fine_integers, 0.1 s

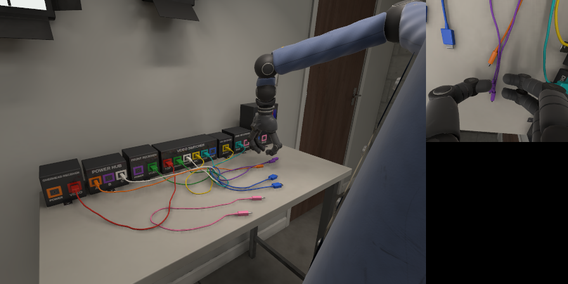R 701 -472 54, 2 -10 -100, 100 7 1, 18, tips 0 -21 158, 15 20 160, -15 20 160. Base. Camera 82 250 423, 77 -55 -33, -59 -81 0
70145,-47209,5423,20946,22346,-899,1780,0,-2060,15835,1517,1958,16003,-1517,1982,16001,0,0,0

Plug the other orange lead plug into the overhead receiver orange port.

70089,-47991,4577,21314,21948,-997,1806,0,-2114,15839,1517,1938,16037,-1517,2022,15972,-2,-8,-5
